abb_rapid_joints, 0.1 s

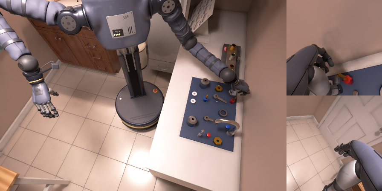R joints 22 122 -52 138 51 -23 61, 351 -409 323, 0 0 -100, 100 0 0, 96, tips 15 -12 123, 21 106 124, 4 106 125, -13 107 122, -28 104 102. L joints 0 28 17 87 -8 -73 64, 438 594 95, 7 7 -100, -24 -97 -8, 13, tips 17 -27 107, 17 -66 108, 7 -43 74, -10 -40 66, -21 -39 59. Torso joints 834. Base. Camera 800 0 1011, -49 3 -87, 21 97 -8
T_ROB_R: MoveAbsJ [22.3,122.5,-52.0,137.8,51.4,-22.8,61.2], vmax, fine, tool0;
T_ROB_R: g_MoveTo 96.0;
T_ROB_R: Set_thumb [14.9,-12.1,123.1];
T_ROB_R: Set_index [21.1,105.7,124.2];
T_ROB_R: Set_middle [3.9,106.3,125.3];
T_ROB_R: Set_ring [-12.5,106.7,121.6];
T_ROB_R: Set_little [-28.2,104.4,102.2];
T_ROB_L: MoveAbsJ [0.2,28.1,17.5,87.2,-8.4,-72.7,64.2], vmax, fine, tool0;
T_ROB_L: g_MoveTo 12.7;
T_ROB_L: Set_thumb [17.1,-27.0,106.7];
T_ROB_L: Set_index [17.3,-66.1,108.2];
T_ROB_L: Set_middle [6.5,-43.3,74.0];
T_ROB_L: Set_ring [-9.9,-40.4,66.3];
T_ROB_L: Set_little [-21.4,-38.6,59.4];
Set_torso [833.8];
Set_base [0.0,0.0,0.0];

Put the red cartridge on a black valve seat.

T_ROB_R: Set_thumb [14.9,-12.0,123.1];
T_ROB_L: MoveAbsJ [0.3,28.6,15.8,85.6,-8.5,-72.0,62.4], vmax, fine, tool0;
T_ROB_L: g_MoveTo 12.3;
T_ROB_L: Set_thumb [17.1,-26.8,106.7];
T_ROB_L: Set_index [17.2,-66.0,108.1];
T_ROB_L: Set_middle [6.5,-43.4,74.1];
T_ROB_L: Set_ring [-9.9,-40.6,66.3];
T_ROB_L: Set_little [-20.8,-38.6,58.9];
